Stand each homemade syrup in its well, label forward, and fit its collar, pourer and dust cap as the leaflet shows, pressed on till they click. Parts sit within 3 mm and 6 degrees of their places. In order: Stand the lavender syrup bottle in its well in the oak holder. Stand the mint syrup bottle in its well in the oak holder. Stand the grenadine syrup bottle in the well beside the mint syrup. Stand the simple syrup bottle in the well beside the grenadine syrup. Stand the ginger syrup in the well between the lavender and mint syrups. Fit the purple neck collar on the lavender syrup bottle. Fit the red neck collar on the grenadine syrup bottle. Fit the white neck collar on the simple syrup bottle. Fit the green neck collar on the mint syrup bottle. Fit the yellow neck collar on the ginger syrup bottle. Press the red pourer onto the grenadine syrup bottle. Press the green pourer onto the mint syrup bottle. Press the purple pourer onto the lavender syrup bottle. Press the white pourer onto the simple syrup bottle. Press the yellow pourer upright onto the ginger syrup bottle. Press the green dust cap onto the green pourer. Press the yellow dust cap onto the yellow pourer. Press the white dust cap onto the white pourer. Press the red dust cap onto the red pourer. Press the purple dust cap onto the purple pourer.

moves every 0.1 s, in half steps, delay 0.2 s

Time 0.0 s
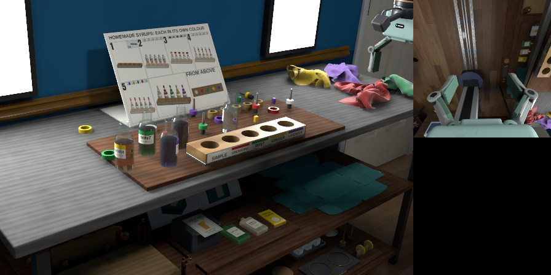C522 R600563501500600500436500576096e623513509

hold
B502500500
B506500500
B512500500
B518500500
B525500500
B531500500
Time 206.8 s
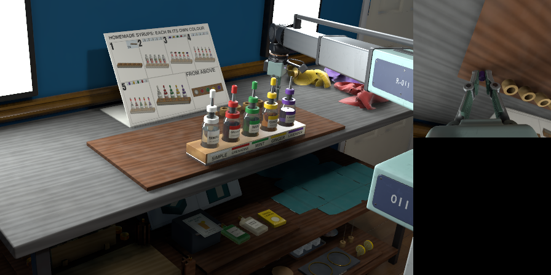C522 R566632675500600500460500408013e571573651

R499468466
hold
hold
hold
hold
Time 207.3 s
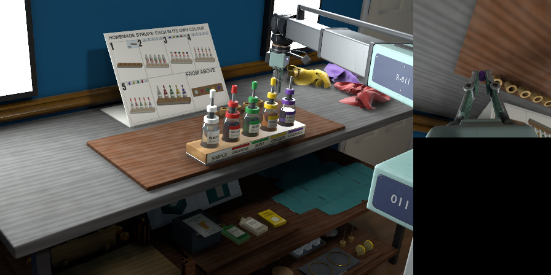C522 R566623668500600500460500408013e571565644

R500492488
R501482474
R500460444
R502442418
R502426395
R502416383
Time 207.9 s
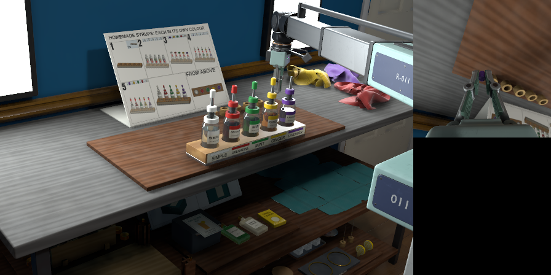C522 R566621665500600500460500408013e572563640

R503412376
R504410373
R503410372
R503410372
R502412370
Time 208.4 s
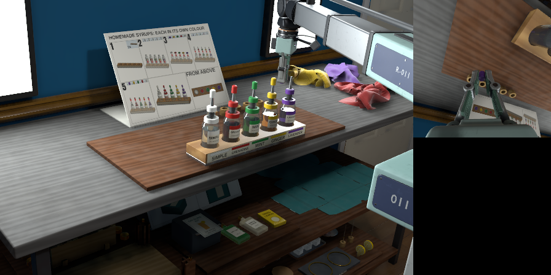C522 R566604642500600501460500408013e573548617

R502416370
R504428373
R502444383
R503468408
R502490435
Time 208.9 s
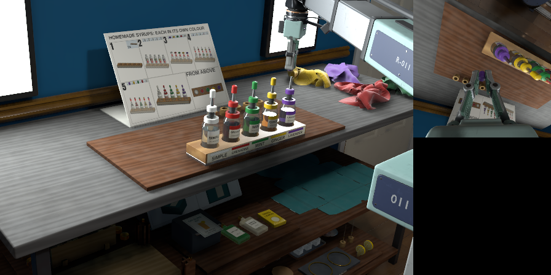C522 R567586615500600501460500408013e574533591

R501506462
R500514479
hold
hold
hold
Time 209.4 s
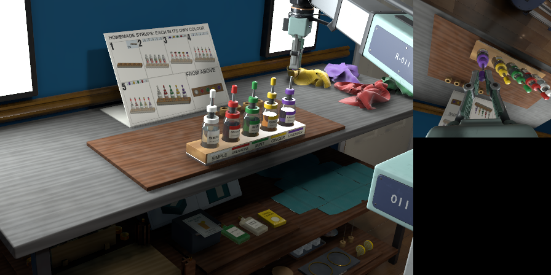C522 R567584602500600500460500408013e574531579

hold
R495508503
R490516506
R490522506
R493524504
R498526501
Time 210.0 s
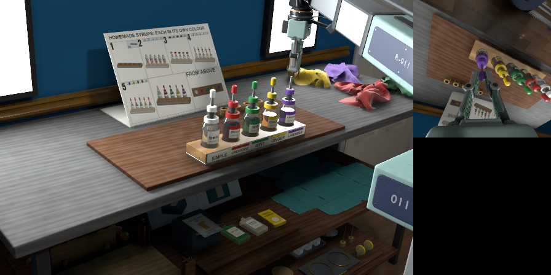C522 R566585602500600500460500408013e574532578

R500526500
R500524500
R500522500
R500520500
R500520500
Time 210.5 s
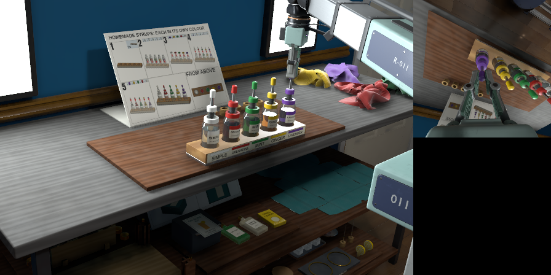C522 R566590603500600500460500408013e573537579

hold
hold
R498508501
R500502500
R500498500
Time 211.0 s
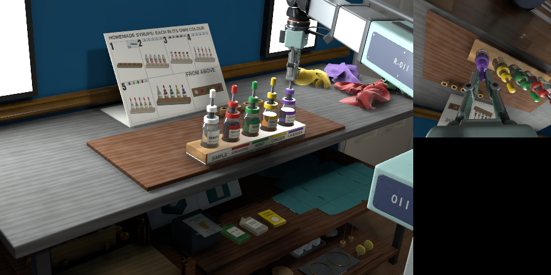C522 R566592602499600500460500408013e573538579

R500496500
R499494498
hold
hold
hold
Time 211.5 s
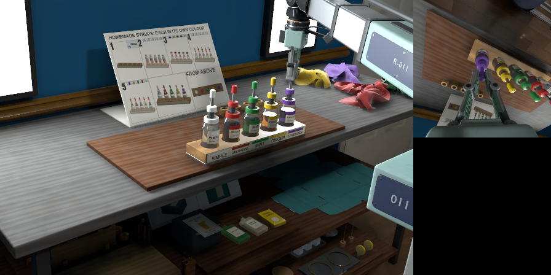C522 R566592603500600500460500408013e573538579

hold
R500502500
R500504500500500500517
hold
R500502500
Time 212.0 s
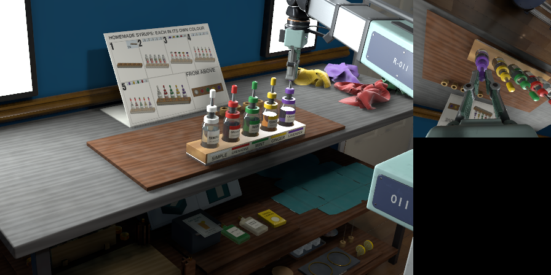C522 R565591602500600500460500408013e573538579

hold
R500500500
R500488500
R500470500
R502440496
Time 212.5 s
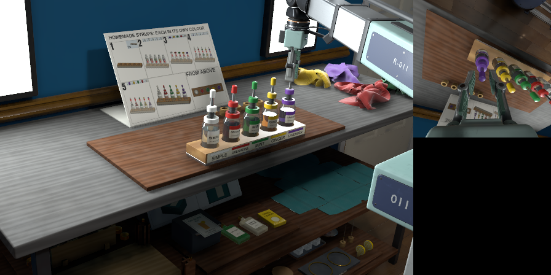C522 R565592602500600500460500408030e573538579

R506414494500500500540
R510396490500500500540
R511396487500500500540
R509414488499500498540
R507436489499500498529
